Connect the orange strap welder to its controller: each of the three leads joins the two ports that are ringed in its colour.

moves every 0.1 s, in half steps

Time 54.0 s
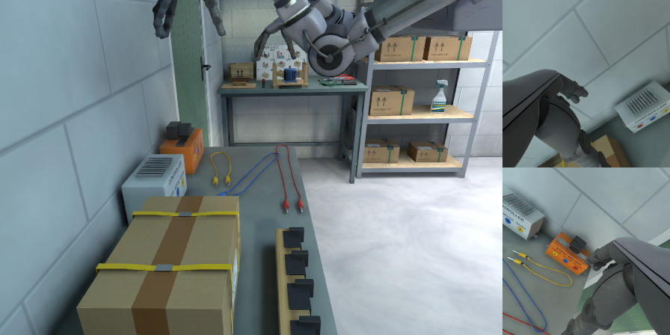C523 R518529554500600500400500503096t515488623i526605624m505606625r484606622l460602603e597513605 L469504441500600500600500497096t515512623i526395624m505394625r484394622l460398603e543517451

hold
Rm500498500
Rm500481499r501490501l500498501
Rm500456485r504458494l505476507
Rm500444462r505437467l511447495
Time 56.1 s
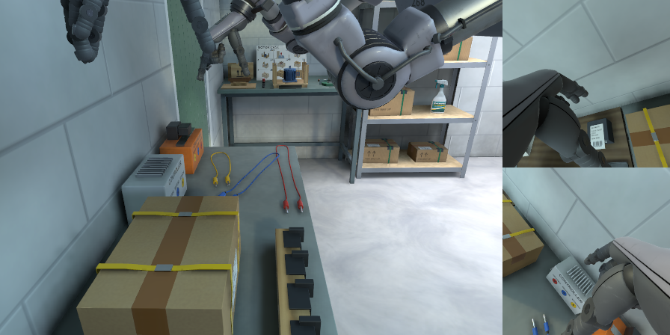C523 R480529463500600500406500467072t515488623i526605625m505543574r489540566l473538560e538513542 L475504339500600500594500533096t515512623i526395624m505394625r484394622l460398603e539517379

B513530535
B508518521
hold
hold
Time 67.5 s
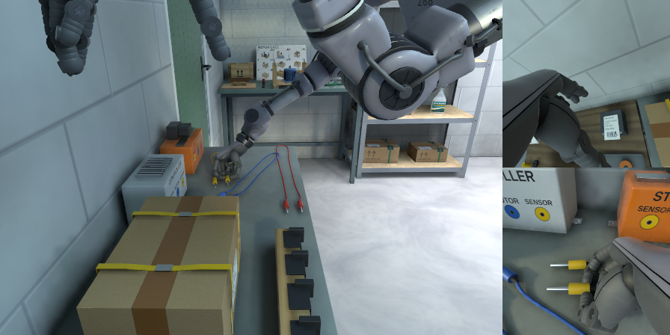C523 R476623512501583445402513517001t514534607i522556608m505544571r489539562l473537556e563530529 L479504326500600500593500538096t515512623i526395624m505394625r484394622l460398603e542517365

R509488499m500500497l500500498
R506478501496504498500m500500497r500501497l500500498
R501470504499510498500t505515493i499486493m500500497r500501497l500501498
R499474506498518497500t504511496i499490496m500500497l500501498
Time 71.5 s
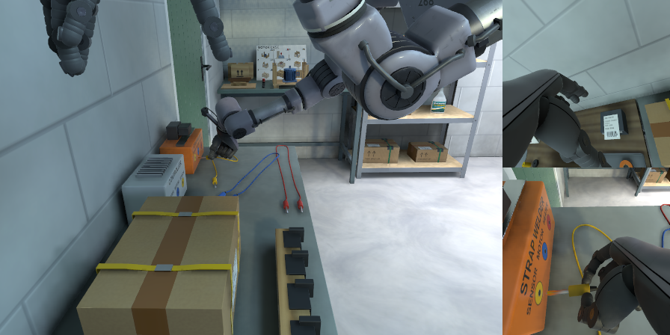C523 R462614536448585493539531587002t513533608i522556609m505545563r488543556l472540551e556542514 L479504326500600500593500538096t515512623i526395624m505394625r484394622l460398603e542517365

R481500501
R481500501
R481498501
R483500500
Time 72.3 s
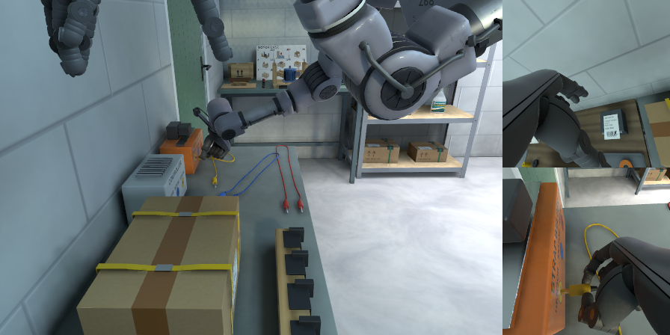C523 R455613536446584495541532586002t513534608i522556609m505545563r488543556l472540551e549543509 L479504326500600500593500538096t515512623i526395624m505394625r484394622l460398603e542517365

R482496498t505514493i499487492
R479496498t505516492i499486491
R478494496498500501500t506518491i499484490
R475492496t506519490i498483489
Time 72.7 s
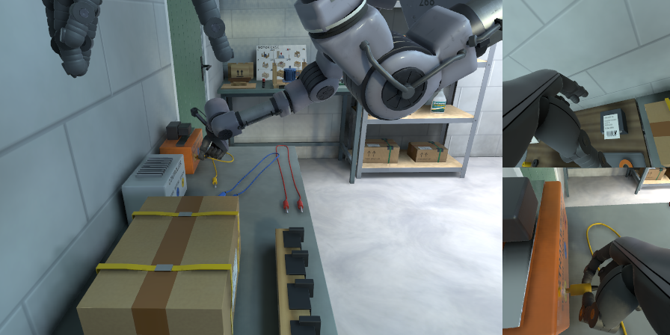C523 R453614536446584495541532585001t512535608i522556609m505545563r488543556l472540551e546543507 L479504326500600500593500538096t515512623i526395624m505394625r484394622l460398603e542517365

R476492497
R475492496i499482488
R473492497
R473492497
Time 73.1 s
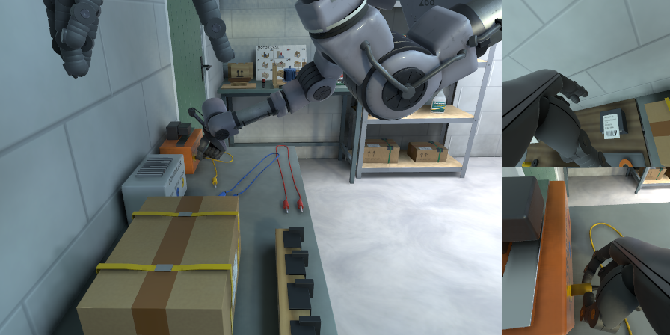C523 R451614536447584495542532585000t511536607i522556609m505545563r488543556l472540551e544543506 L480505326500600500593500538096t515512623i526395624m505394625r484394622l460398603e542517365

R471492496
R468492496
R469490497
hold
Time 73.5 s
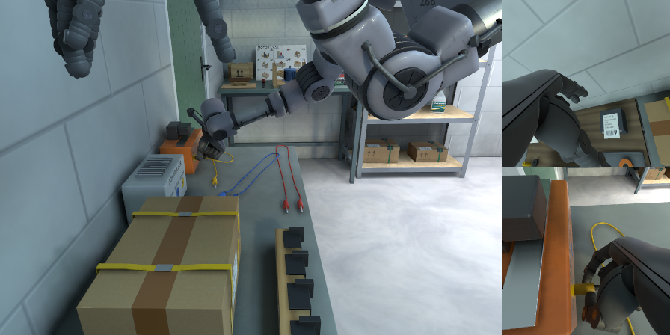C523 R450614536447584495542532585000t509537606i522556608m505545563r488543556l472540551e542543504 L480505326500600500593500538096t515512623i526395624m505394625r484394622l460398603e542517365

R480492499501498502500
R488496501500498500500
R496496501
R500498503500498497500
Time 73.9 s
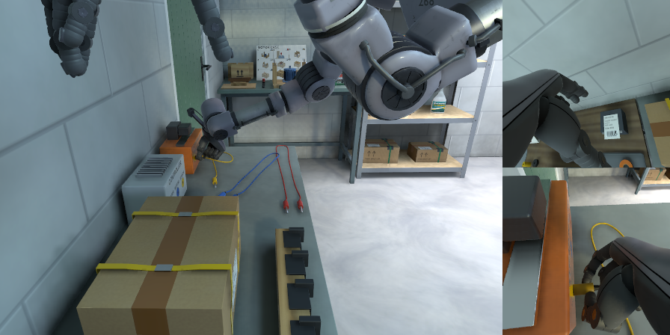C523 R451614536447585494541532585000t510536606i522556609m505545563r488543556l472540551e543543505 L479504326500600500593500538096t515512623i526395624m505394625r484394622l460398603e542517365

R498498501
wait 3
Rt504509496i499490495
Rt499500500i500499500
Rt500499500i500501500
hold
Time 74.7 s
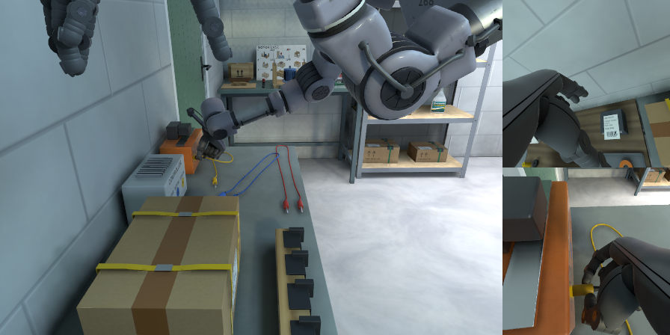C523 R451614537448585495541531586002t509534607i522558609m505545563r488543556l472540551e543543505 L479504326500600500593500538096t515512623i526395624m505394625r484394622l460398603e542517365

Rt501500500i500501500
Rt501499500i500501500
Rt501495500i500505500m500500501
Rt504494501i501507500m500499505r500498505l500499504
Rt505495501i500505500m500498507r500497506l501497505
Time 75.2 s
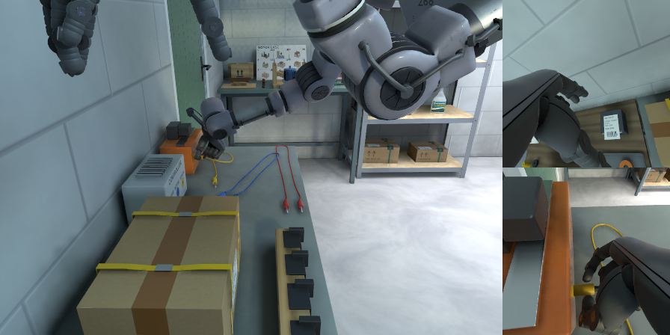C523 R450613537448585494541531586010t512529607i522563609m505544565r488542558l472539553e543543505 L479504326500600500593500538096t515512623i526395624m505394625r484394622l460398603e542517365

Rt504499501m500498508r500498508l501498506
R504496499m500500506r500499506l500499505
R509486499t501501500m500501504
R515480497500498500500r500500502l500500502
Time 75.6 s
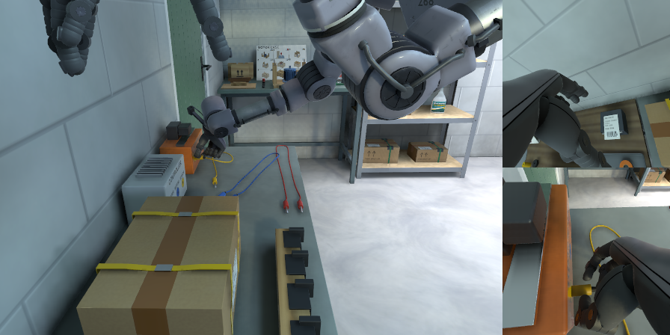C523 R452611536448585494541531586010t515529608i522564609m505544573r489540565l473538558e544542507 L479504326500600500593500538096t515512623i526395624m505394625r484394622l460398603e542517365

R520480491500494500500m500500502l500500501
R521484488500484503500m500500501l500500501
R516492489501474504500
R511498492502468503500
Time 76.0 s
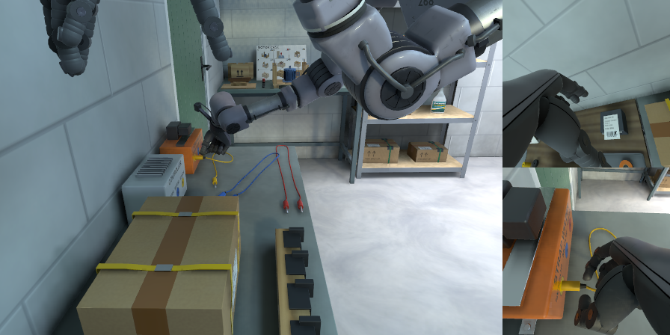C523 R456609534448584487528531591010t515529608i522564609m505544574r489540566l473538559e553541513 L479504326500600500593500538096t515512623i526395624m505394625r484394622l460398603e542517365

R509498491502464503500
R508498490502462506500
R509502491502464506500
R510504490501464504500
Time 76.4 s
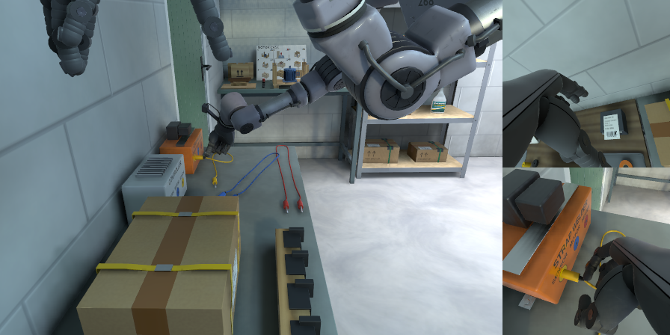C523 R458609531450583475500529596010t515529608i522564609m505544574r489540566l473538559e560538520 L479504326500600500593500538096t515512623i526395624m505394625r484394622l460398603e542517365

R506504488501464504500
R506504491502464503500
R506504491503464505500
R505504489502464506500
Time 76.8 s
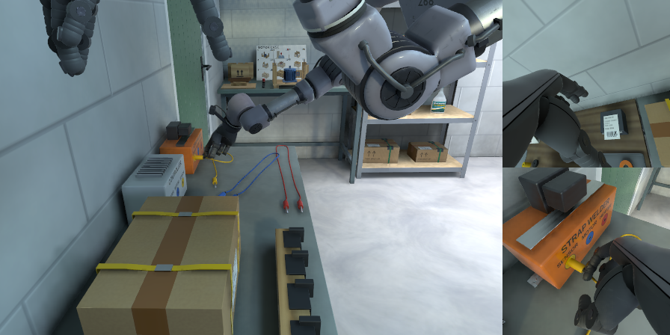C523 R459610528456582463473527592010t515529608i522564609m505544574r489540566l473538559e564535524 L479504326500600500593500538096t515512623i526395624m505394625r484394622l460398603e542517365

R506506488501464504500
R505506489502464503500
R506506491503464505500
R503504491502464506500
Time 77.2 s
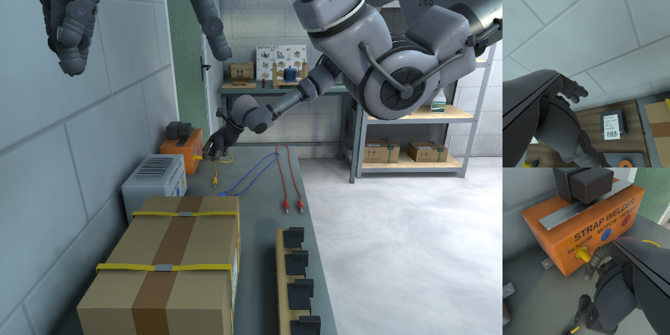C523 R461611525465581454448524582010t515529608i522564609m505544574r489540566l473538559e566533527 L479504326500600500593500538096t515512623i526395624m505394625r484394622l460398603e542517365

R505506489501464504500
R505506489502466503500
R505506489502464503500
R504506488502464503500
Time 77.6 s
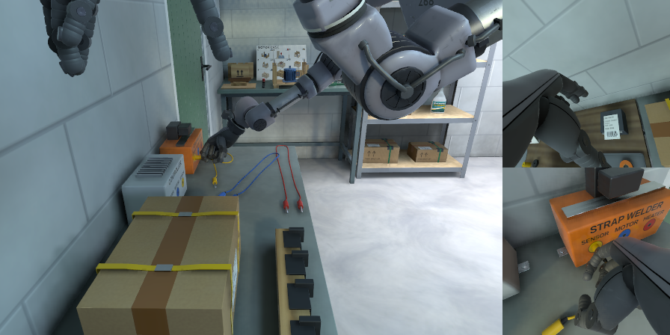C523 R462612523476581447427522565010t515529608i522564609m505544574r489540566l473538559e565531529 L479504326500600500593500538096t515512623i526395624m505394625r484394622l460398603e542517365

R502506489503462505500
R505506489502464503500
R505506489502464503500
R504506488502462503500
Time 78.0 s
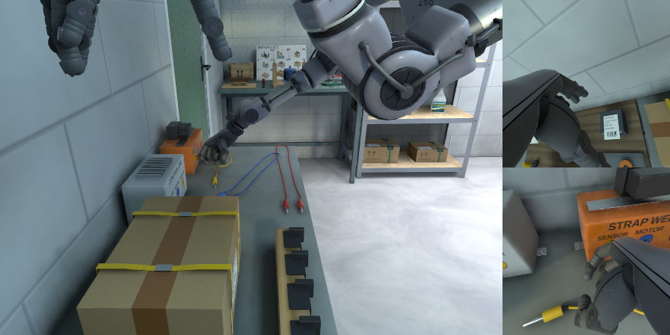C523 R463614520488582443412518544010t515529608i522564609m505544574r489540566l473538559e562529530 L479504326500600500593500538096t515512623i526395624m505394625r484394622l460398603e542517365

R504506485502462503500r500500501
R502504486502466503500
R502504489501470504500
R501502492501478504500
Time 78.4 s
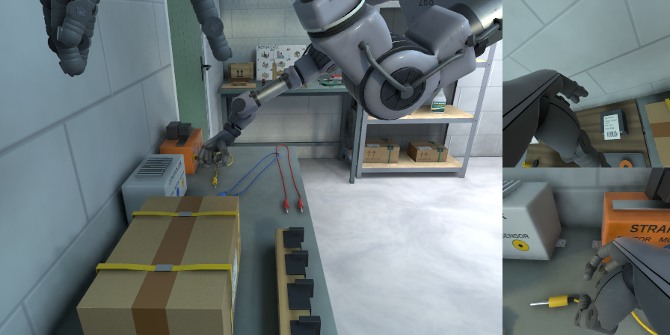C523 R464615518498582443404515524010t515529608i522564609m505544574r489540567l473538559e556527531 L479504326500600500593500538096t515512623i526395624m505394625r484394622l460398603e542517365

R503502493501484502500
R502502496502490499500
R500500497500496500500
hold
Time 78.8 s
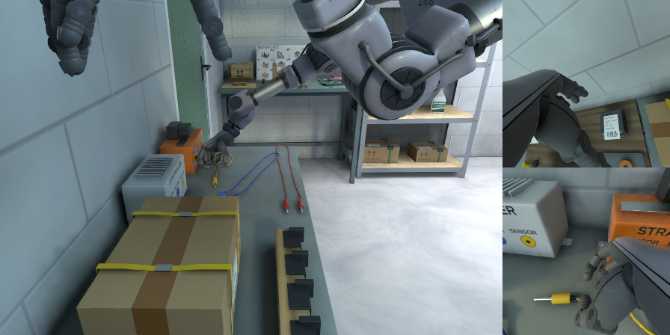C523 R465615517502582443402514516010t515529608i522564609m505544574r489540567l473538560e554527530 L479504326500600500593500538096t515512623i526395624m505394625r484394622l460398603e542517365

hold
hold
R503506491
R503512481
R504520468
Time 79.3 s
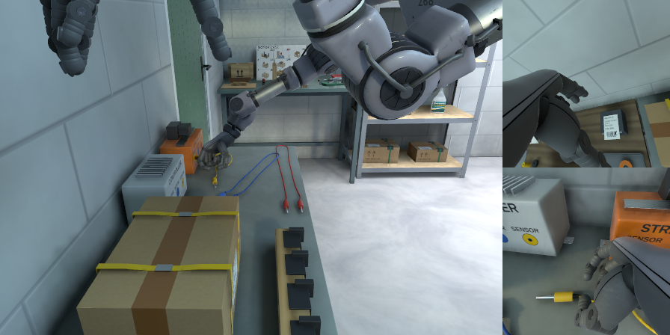C523 R465616515502582443402514516010t515529608i522564609m505544574r489540567l473538560e555528529 L479504326500600500593500538096t515512623i526395624m505394625r484394622l460398603e542517365

R505524465500502500500
R503528473
R502528486
R499522496
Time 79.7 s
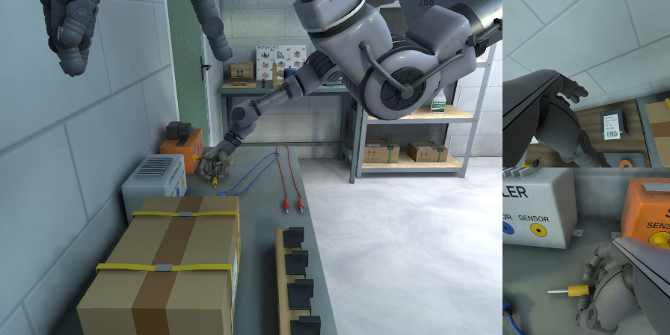C523 R466622509502582443402514517010t515529608i522564609m505544574r489540567l473538560e556534524 L479504326500600500593500538096t515512623i526395624m505394625r484394622l460398603e542517365

R500516500
hold
hold
Rr500501501
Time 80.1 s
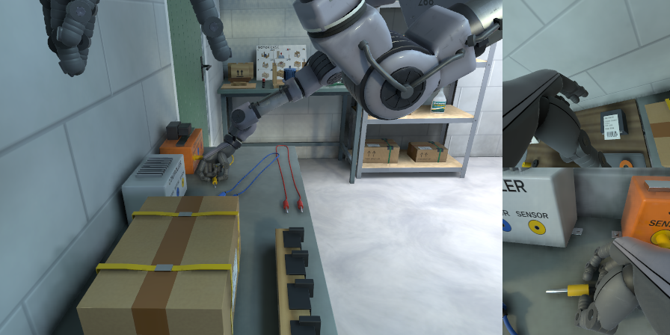C523 R465623510501583445402513518010t515529608i522564609m505544574r489539565l473537559e556534523 L479504326500600500593500538096t515512623i526395624m505394625r484394622l460398603e542517365

R506508498
Rt501501500i500499500
Rt501504500i500495500
hold
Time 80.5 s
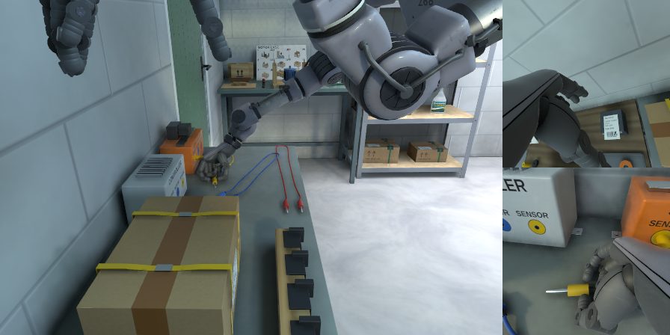C523 R465623510501584445402512518008t516530608i522563609m505544574r489539565l473537559e556535523 L479504326500600500593500538096t515512623i526395624m505394625r484394622l460398603e542517365

Rt500504500i500495500
Ri500495500
Rt500501499i500497499
Rt501509495i499490494m500500498r500501499l500501499
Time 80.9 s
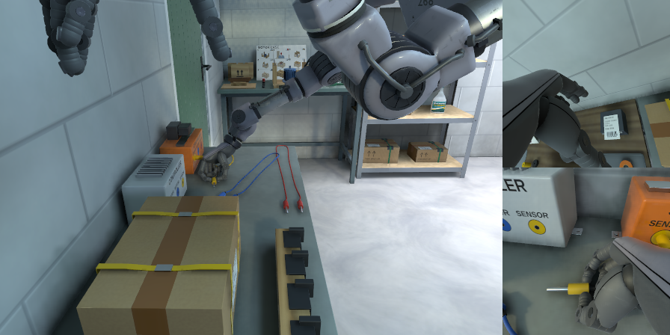C523 R465623510501584445402512518003t516533608i522558610m505544574r489539565l473537559e556535523 L479504326500600500593500538096t515512623i526395624m505394625r484394622l460398603e542517365

Rt503518491i499483489m500500497r500500497l500500498
R506506498t503520490i499482488m500500497r500500497l500500497
R508498497m500500497r500500497
R509488499496502498500t504520490m500500497r500500497l500500498
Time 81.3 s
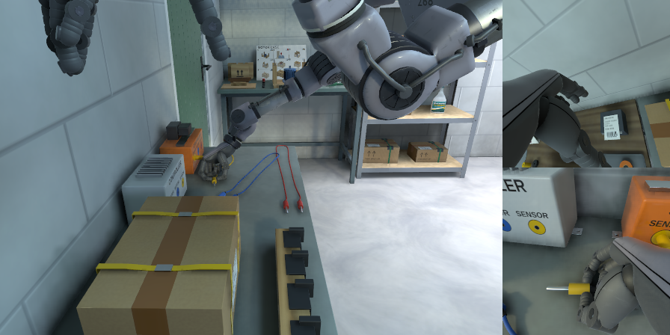C523 R465623510501583445402513517001t514534608i522556608m505544571r489540562l473537556e556534523 L479504326500600500593500538096t515512623i526395624m505394625r484394622l460398603e542517365

R508478497496506498500i499483489m500500497r500500497l500500498
R505472497498510497500t504516492i499486492m500500497r500501497l500500498
R504476495498518497500t503511495i499490495m500500497r500501497l500501498
R504482492498526497500t503509496i499492496m500500497l500501498
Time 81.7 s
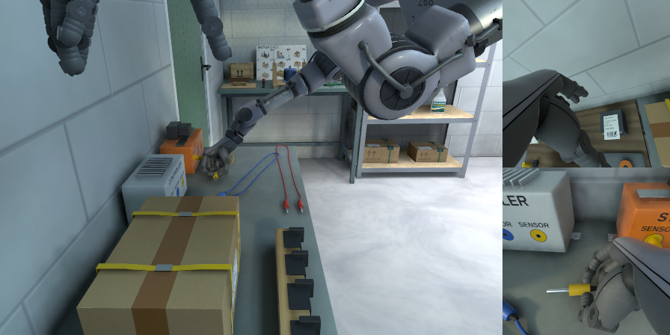C523 R467618509498582443404515525001t513534608i522556609m505544567r488540558l473538553e561532527 L479504326500600500593500538096t515512623i526395624m505394625r484394622l460398603e542517365

R506484488498532497500i499491495m500500497r500501498l500501498
R505484487498536497500m500500497
R504484485498538497500t504512494i499489494m500501498r500501499l500501499
R506486484497538495500t504514493i499487493r500502499
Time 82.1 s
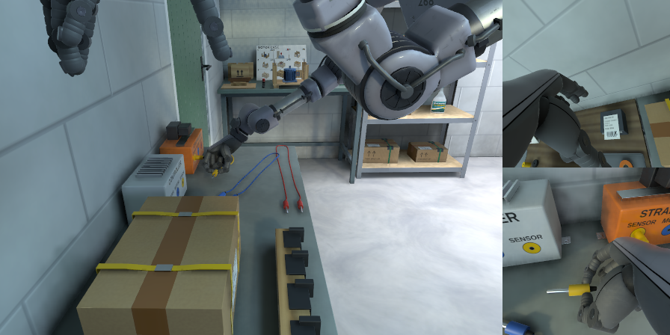C523 R467614506486582444415519548001t513534608i522556609m505544563r488541556l473539551e569534526 L479504326500600500593500538096t515512623i526395624m505394625r484394622l460398603e542517365

R506488481497538495500t504516491i499486491l500501499
R506490481499538496500t505518490i499484490l500501499
R506492481499536496500t505520489i499482488
R505492479497536495500t505518490i499484489
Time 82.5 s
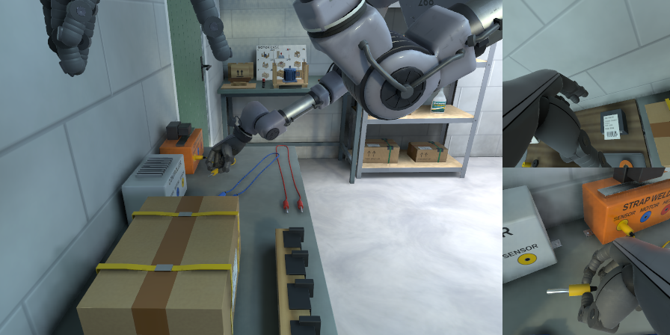C523 R469612502475582449432522570001t513534608i522556609m505545563r488543555l472540550e574538521 L479504326500600500593500538096t515512623i526395624m505394625r484394622l460398603e542517365

R504494478497538495500t504513493i499488493m500501499l500501500
R505496479499538496500t504510495i499491495
R506498477499536496500t504509496i499492496
R504498478498536494500
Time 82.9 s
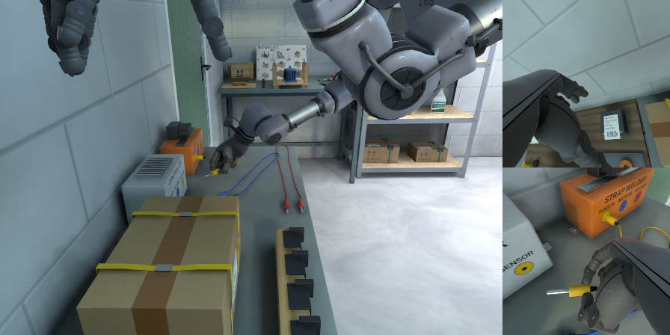C523 R469611499465582455452525584002t513534608i522556609m505546562r488543555l472541550e576544513 L479504326500600500593500538096t515512623i526395624m505394625r484394622l460398603e542517365

R504498478498538494500
R503500476498536494500t504511494i499490494
R503500476498536494500t504511495i499491495
R500500476499534496500t504509496i500492496
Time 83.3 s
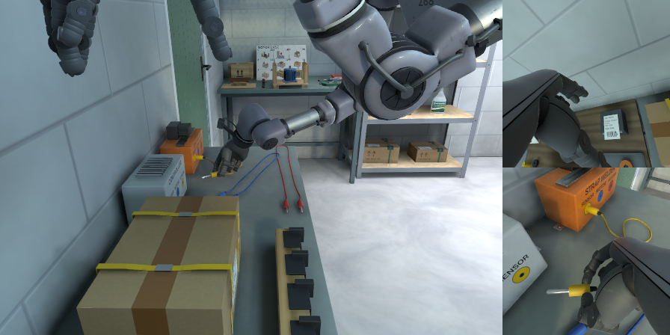C523 R470611494457583465479528594002t513534608i522556609m505546562r488543555l472541550e575551502 L479504326500600500593500538096t515512623i526395624m505394625r484394622l460398603e542517365

R498502477499536496500t504510495i499491495
R497502478498536494500t503509496i499492496
R492502479498536494500
R489504481498536494500
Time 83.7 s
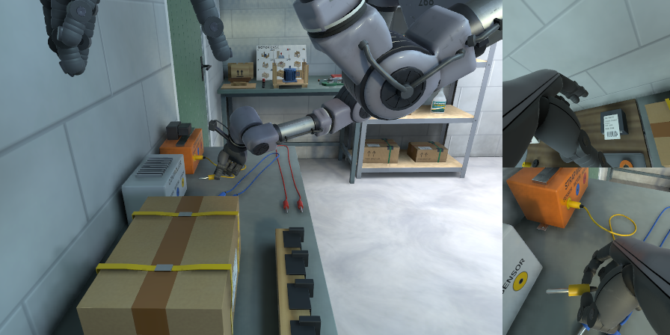C523 R469611489452585478509530595002t513533608i522556609m505546562r488543555l472541550e570555489 L479504326500600500593500538096t515512623i526395624m505394625r484394622l460398603e542517365

R487504482499534496500
R487504485499530496500
R486506490499528496500
R487506495498522497500
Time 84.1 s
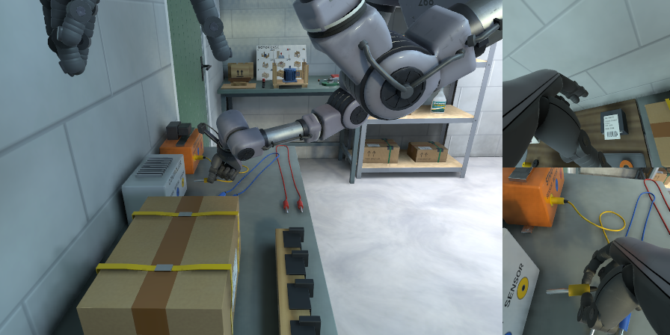C523 R467612486451586488530530591002t513533608i522556609m505546562r488543555l472541550e562556480 L479504326500600500593500538096t515512623i526395624m505394625r484394622l460398603e542517365

R483508497499512498500
R482508498
R487506499500502500500
R496502501
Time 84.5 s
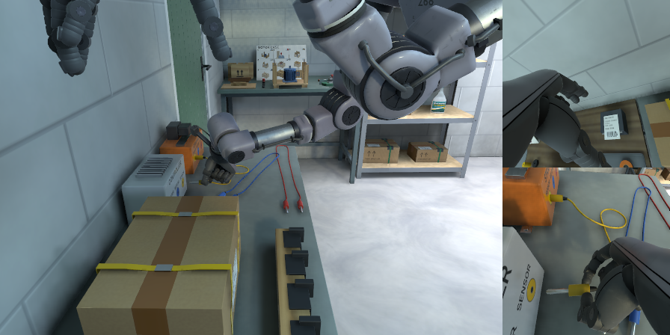C523 R463614486451587491538530588002t513533608i522556609m505546562r488543555l472541550e557555478 L479504326500600500593500538096t515512623i526395624m505394625r484394622l460398603e542517365

hold
hold
R494500502
R487500502500502500500
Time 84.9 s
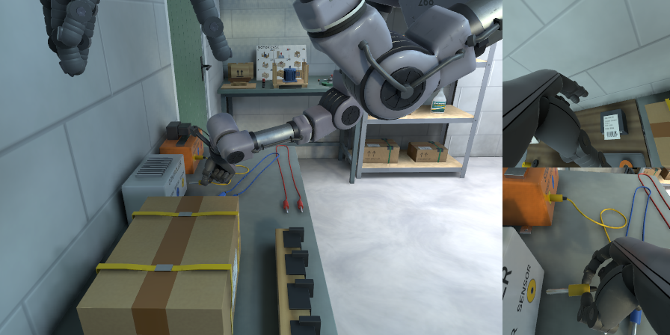C523 R462614486451587492538530587002t513533608i522556609m505546562r488543555l472541550e556555478 L479504326500600500593500538096t515512623i526395624m505394625r484394622l460398603e542517365

R482500503501504502500
R481500501
R483500500500502500500
R481500501
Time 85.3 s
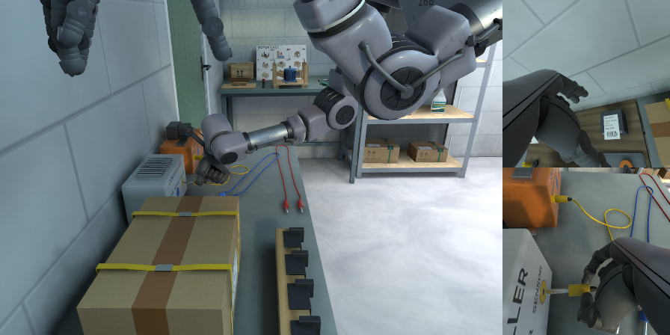C523 R458614486450587493540530587002t513533608i522556609m505546562r488543555l472541550e552555476 L479504326500600500593500538096t515512623i526395624m505394625r484394622l460398603e542517365

R481500501
R483498500500502500500
R483496500
R480496499500502500500
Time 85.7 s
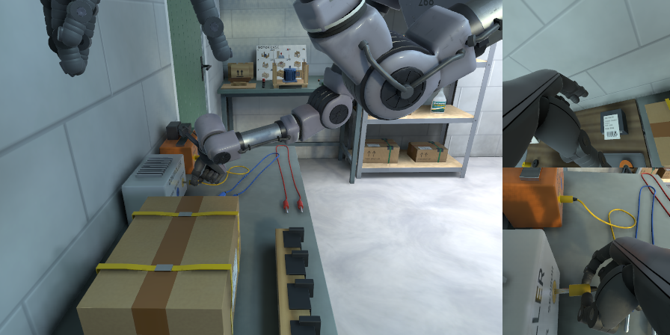C523 R455614486451587494541530586002t513534608i522556609m505546562r488543555l472541550e548554475 L479504326500600500593500538096t515512623i526395624m505394625r484394622l460398603e542517365

R477496499t504511495i499490494m500499501
R477496499500502503500t505513494i499488493
R482496498t505515492i499486491
R480494499t506517491i499485490
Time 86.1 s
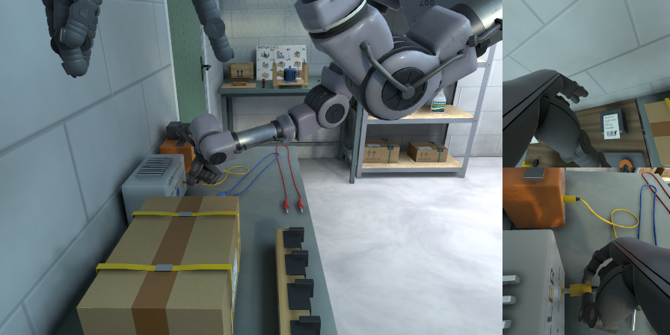C523 R453614486450587494542530585001t512534608i522556609m505545563r488543555l472541550e545553474 L480505326500600500593500538096t515512623i526395624m505394625r484394622l460398603e542517365

R474492498500500500500t506519491i499483489
R474492498t507519490i499482488
R472490498
R469490497t508517491
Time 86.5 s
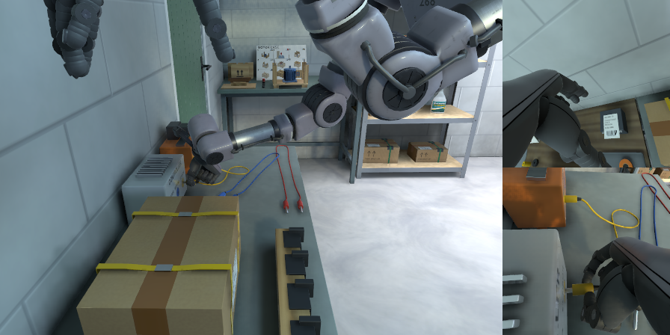C523 R452614486451587494543529585000t510536607i522556609m505545563r488543555l472541550e543552473 L480505326500600500593500538096t515512623i526395624m505394625r484394622l460398603e542517365

R467490498
R467492498
R470492499t508518491
R472490498
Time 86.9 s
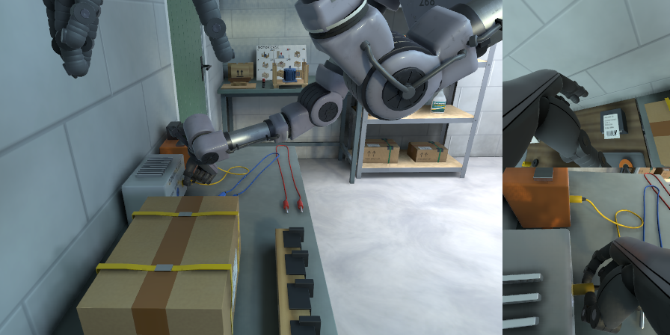C523 R449614486451587494543530585000t510536607i522556609m505545563r488543555l472541550e541551473 L480505326500600500593500538096t515512623i526395624m505394625r484394622l460398603e542517365

R470490499
hold
R480494499501498504500
R490496500500498507500
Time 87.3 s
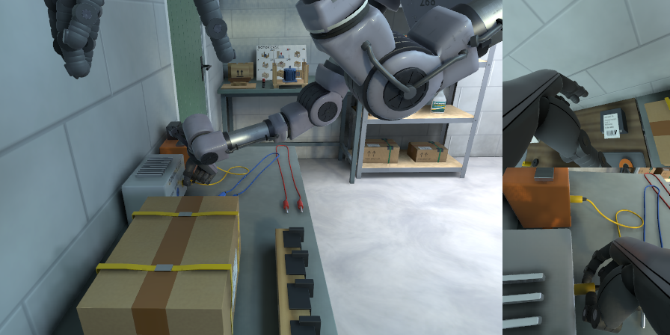C523 R449614486451587495543530585000t509537606i522556609m505545563r488543555l472541550e541551473 L480505326500600500593500538096t515512623i526395624m505394625r484394622l460398603e542517365

R497498502
R501500502501500504500
hold
hold
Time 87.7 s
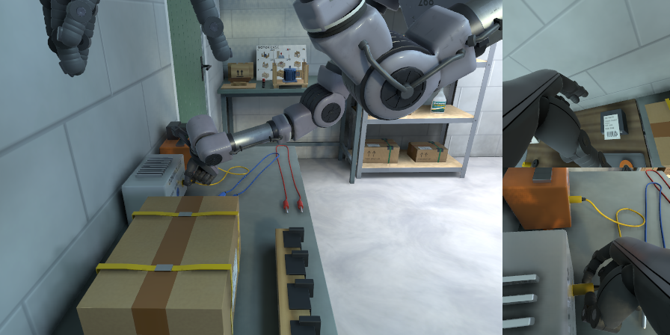C523 R449614486448585495542531585000t510536607i522556609m505545563r488543555l472541550e543552473 L479504326500600500593500538096t515512623i526395624m505394625r484394622l460398603e542517365

R498500501500498500500
hold
hold
Rt507513494i499487492m500500502r500499503l500499502
Rt506502499i500498498m500499507r500497506l501497505
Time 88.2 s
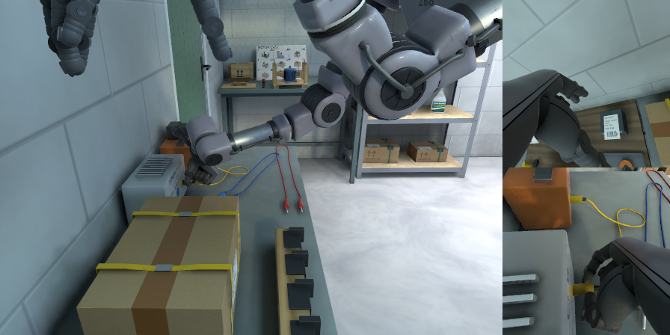C523 R449614487448585495541531586000t510536607i522556609m505545564r488542557l472540551e543552473 L479504326500600500593500538096t515512623i526395624m505394625r484394622l460398603e542517365

Rt504494501i501507500m500499507r500499507l501497508
Rt505493502i501508501m500500506r500498507
R498500501t505493501i501508501m500500506r500499505l500500504
Rt504495501i500503501l500500502
